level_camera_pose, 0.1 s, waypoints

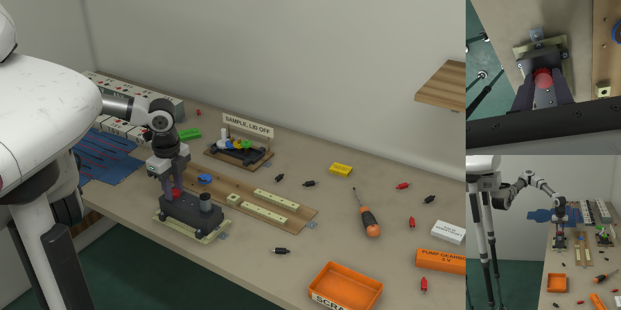R -202 813 1090, 1 100 0, 60 -1 80, 28. Camera 892, -3 55 84, 100 6 0
R450703522501600500560499580028

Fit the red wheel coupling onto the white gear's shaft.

R450706522500600499560501580000
